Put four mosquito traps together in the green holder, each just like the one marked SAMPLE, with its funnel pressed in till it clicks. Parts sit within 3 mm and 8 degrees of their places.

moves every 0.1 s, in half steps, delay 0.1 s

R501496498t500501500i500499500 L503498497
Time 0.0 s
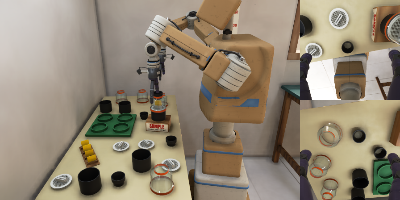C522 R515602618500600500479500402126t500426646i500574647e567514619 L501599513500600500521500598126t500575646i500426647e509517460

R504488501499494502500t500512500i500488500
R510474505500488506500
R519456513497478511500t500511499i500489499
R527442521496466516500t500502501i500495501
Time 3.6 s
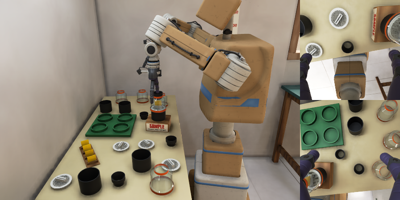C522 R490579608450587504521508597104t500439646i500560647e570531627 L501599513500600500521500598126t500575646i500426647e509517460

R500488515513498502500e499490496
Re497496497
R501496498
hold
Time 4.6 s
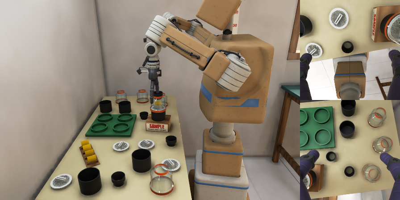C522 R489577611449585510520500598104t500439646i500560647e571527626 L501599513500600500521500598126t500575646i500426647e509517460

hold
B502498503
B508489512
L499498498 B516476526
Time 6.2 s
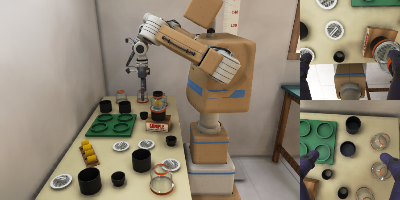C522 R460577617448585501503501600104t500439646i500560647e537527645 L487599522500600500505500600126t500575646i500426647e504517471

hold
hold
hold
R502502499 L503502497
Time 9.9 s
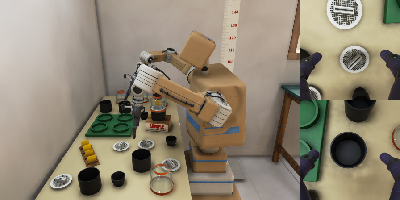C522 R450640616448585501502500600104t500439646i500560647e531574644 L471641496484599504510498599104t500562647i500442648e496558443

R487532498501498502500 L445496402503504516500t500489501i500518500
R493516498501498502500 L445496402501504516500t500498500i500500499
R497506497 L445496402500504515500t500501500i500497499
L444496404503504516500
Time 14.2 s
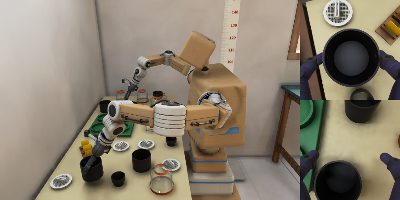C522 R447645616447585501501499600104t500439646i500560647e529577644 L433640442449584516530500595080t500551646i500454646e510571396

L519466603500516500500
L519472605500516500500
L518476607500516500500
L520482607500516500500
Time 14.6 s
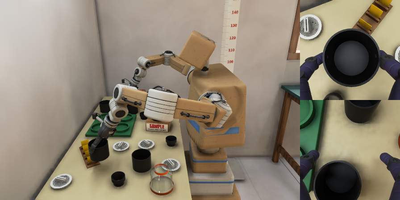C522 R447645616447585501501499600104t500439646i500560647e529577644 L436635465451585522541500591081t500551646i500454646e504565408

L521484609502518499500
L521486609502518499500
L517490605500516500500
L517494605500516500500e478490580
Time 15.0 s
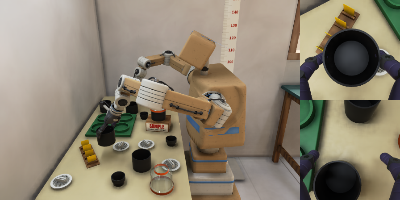C522 R447645616447585501501499600104t500439646i500560647e529577644 L440632489455585527552500585081t500551646i500454646e498562423

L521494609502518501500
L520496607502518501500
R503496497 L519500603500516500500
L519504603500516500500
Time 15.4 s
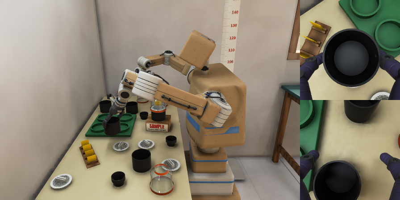C522 R447645616447585501501499600104t500439646i500560647e529577644 L444632513459585533563500578081t500551646i500454646e495561441

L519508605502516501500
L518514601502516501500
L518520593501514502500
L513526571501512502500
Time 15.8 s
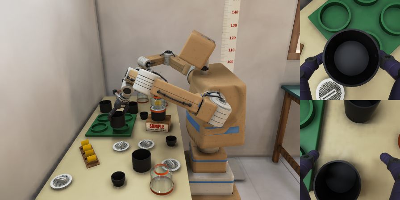C522 R447645616447585501501499600104t500439646i500560647e529577644 L447636536463585538571500570081t500551646i500454646e495565460

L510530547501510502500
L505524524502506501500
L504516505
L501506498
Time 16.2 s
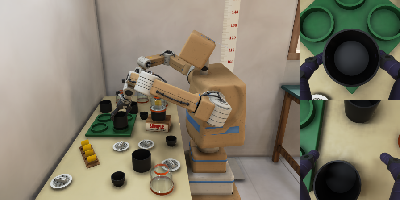C522 R447645616447585501501499600104t500439646i500560647e529577644 L448642543465585540575500566081t500551646i500454646e495569466

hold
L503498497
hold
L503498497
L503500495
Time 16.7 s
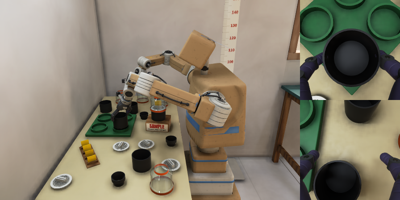C522 R447645616447585501501499600104t500439646i500560647e529577644 L448642543465585540575500566081t500551646i500454646e494570465

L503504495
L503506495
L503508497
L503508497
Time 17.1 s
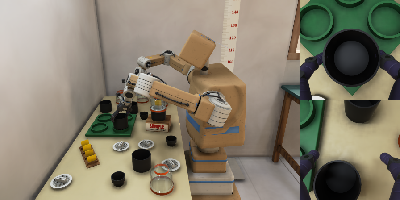C522 R447645616447585501501499600104t500439646i500560647e529577644 L448644543465585540575500566081t500551646i500454646e494571465

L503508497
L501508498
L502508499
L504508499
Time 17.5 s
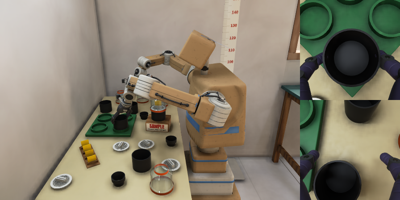C522 R447645616447585501501499600104t500439646i500560647e529577644 L448647543465585540575500566081t500551646i500454646e494572465

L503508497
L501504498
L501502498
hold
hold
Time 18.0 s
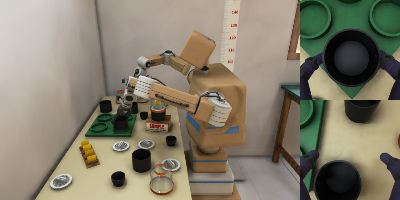C522 R447645616447585501501499600104t500439646i500560647e529577644 L448648543465584540575500566081t500551646i500454646e493573465

R505486496 Lt500490500i500514499
R513478494 L503500497t500499500i500500501
R532482488 L503498495t500502500i500498500
R547492482 L501496496t500504500i500496500
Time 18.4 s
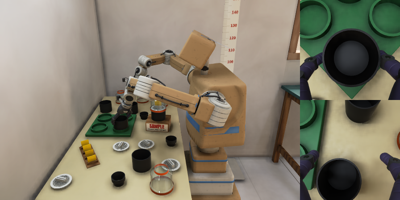C522 R451642615447585501501500600104t500439646i500560647e531576645 L448648543465585540575500566084t500553646i500452647e493573465

R549504481 L501490498t500510500i500489500
R542510481 L501478496t500512500i500487500
R531508486 L498462488500498500500t500506500i500491500
R520504492 L492452473500496500500t500501500
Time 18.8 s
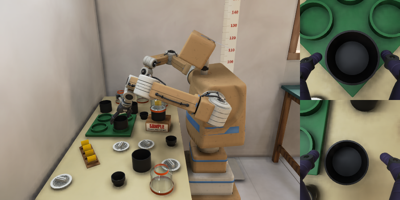C522 R459644612447585501501499600104t500439646i500560647e534577647 L448644542464585540574500567107t500564646i500441647e494570464

L477458444501490502500t500497500
R503498497 L462468417501488502500t500488500i500505500
L454480403501486502500t500485500i500511500
L453490399499486502500t500489500i500512500
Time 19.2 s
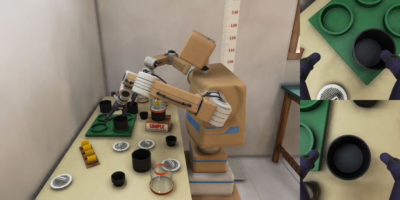C522 R460645611447585501501499600104t500439646i500560647e535577648 L440637526460584537569501573092t500553646i500444647e493566452

L453496399499486502500t500495500i500511500
L453498401501486502500t500498500i500512500
L455502401501486502500t500497500i500512500
L455504399501486502500t500494500i500512500
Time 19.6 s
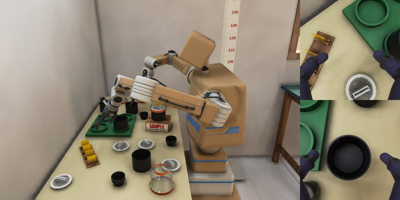C522 R460645612447585501501500600104t500439646i500560647e535578648 L430637505455583533561502580072t500547646i500458647e493566438

L453506399501486504500t500492500i500512500
L453508399503486503500t500492500i500512500
L455512401503486503500t500489500i500512500
L453514399501486504500t500488500i500505500
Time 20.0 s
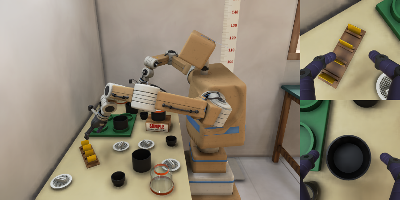C522 R460645612447585501501500600104t500439646i500560647e535578648 L419640483450582529552501585049t500538646i500472647e494570425

L453514401501486504500t500488500i500506500
L456516403501486504500t500498500i500503500
L455520401504486505500t500496499i500511498
L456522403504486505500t500495500i500501500
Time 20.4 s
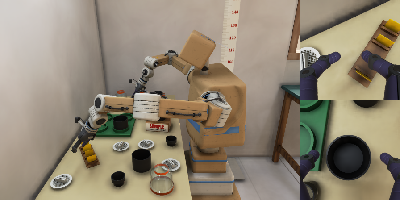C522 R460645612447585501501500600104t500439646i500560647e535578648 L408644461445580525543501590034t500529646i500478647e495575417

L457528406502486506500t500493499i500507498
L457532408502486506500t500497500i500496500
L465534427504488505500t500499500
L475534445504490505500i500496501
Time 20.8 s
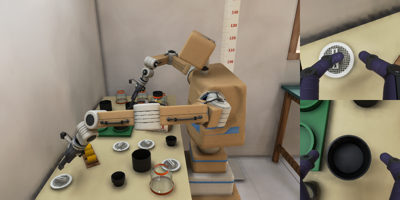C522 R460645611447585501501499600104t500439646i500560647e535578648 L400650444441578521535501594026t500523646i500481646e495580415

L488528468501492504500
L498518486
L501508496
hold
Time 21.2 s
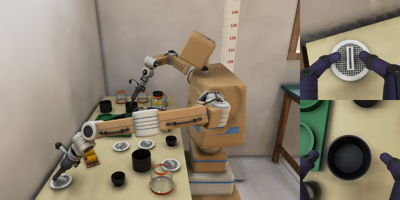C522 R460645611447585501501499600104t500439646i500560647e535578648 L397656438439577520531500595029t500523646i500478646e494586415

hold
hold
R504508499498498501500
R504518499
R504522501
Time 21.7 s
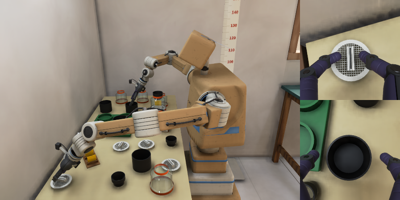C522 R460646611447585500500500600104t500439646i500560647e535579648 L397656438439577520531500595029t500523646i500478646e494586415

R502522499
R504524499
R502520499t500509500i500494500
R502512499t500515500i500488500
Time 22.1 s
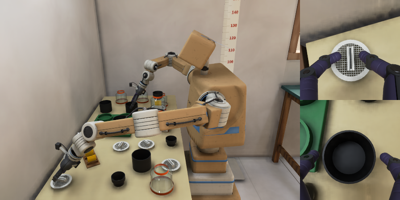C522 R460652611447585500500500600104t500439646i500560647e535582649 L397656438439577520531500595029t500523646i500478646e494586415

hold
Rt500507500i500488500
Rt500494500i500496500
R501494498t500501501i500486500
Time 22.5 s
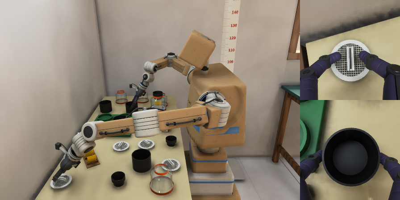C522 R460653611447585500500500600083t500451646i500551647e535582649 L397656438439577520531500595029t500523646i500478646e494586415

R501492498t500510501i500478499
R502486499t500516500i500478499
R501478498t500521499i500475497
R491466490t500522498
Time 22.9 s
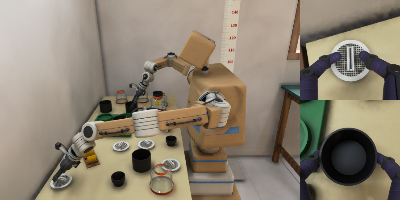C522 R460651611447585500500500600081t500449647i500547647e535581648 L397656438439577520531500595029t500523646i500478646e494586415

R477454480i500474496
R456452465t500519498
R435454451i500473496
R424462442e425464431
